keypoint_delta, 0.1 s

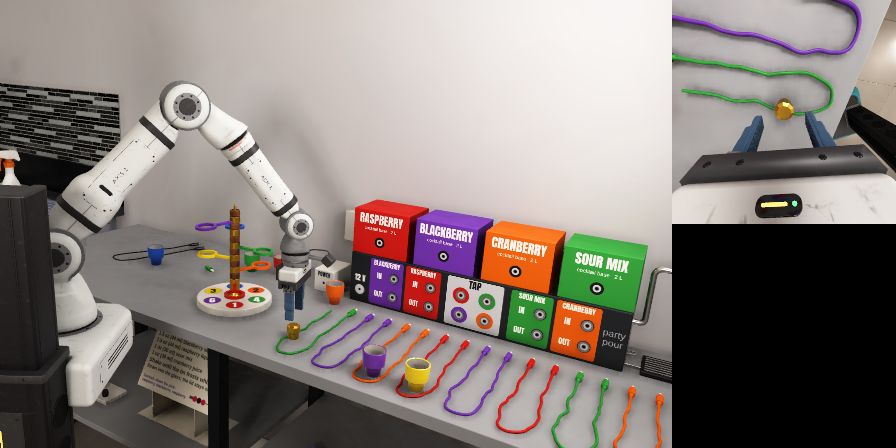R -75 583 1340, 1 100 0, -27 1 -96, 60. Base. Camera 1518, 1 26 97, 100 -5 0

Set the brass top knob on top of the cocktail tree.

R500503499 B500500500
